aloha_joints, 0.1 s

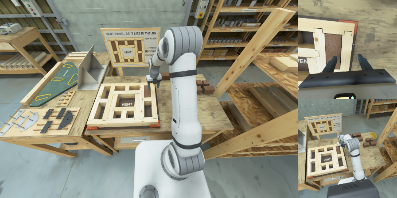R joints -9 33 102 0 45 -1, 590 86 120, 0 0 -100, 18 -98 0, 67. Torso joints 543. Base. Head -2 52. Camera -1 147 718, 62 -2 -79, -4 -100 0
[-0.162, 0.574, 1.783, 0.000, 0.788, -0.022, 0.61, 0.543, 0.000, 0.000, 0.000, -0.037, 0.907]

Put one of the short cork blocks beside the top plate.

[-0.066, 0.570, 1.788, -0.001, 0.787, -0.300, 0.61, 0.543, 0.000, 0.000, 0.000, -0.036, 0.905]
